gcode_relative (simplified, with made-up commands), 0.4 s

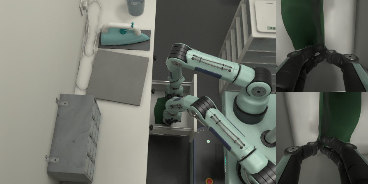R 431 -383 413, -1 0 -100, 100 -7 -1, 0, tips 0 -10 175, 15 5 178, -15 6 177. L 440 -213 413, 0 0 -100, -100 6 0, 0, tips 0 8 176, 15 -5 178, -15 -4 177. Camera 573 497 2443, 4 -41 -91, -100 -7 -2

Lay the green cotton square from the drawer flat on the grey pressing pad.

T1 G91 G1 X8.2 Y-0.3 Z79.5 A-0.4 B-3.1 C0.0 S0.0
T2 G91 G1 X9.1 Y-0.1 Z79.1 A-1.7 B-2.4 C0.0 S0.0
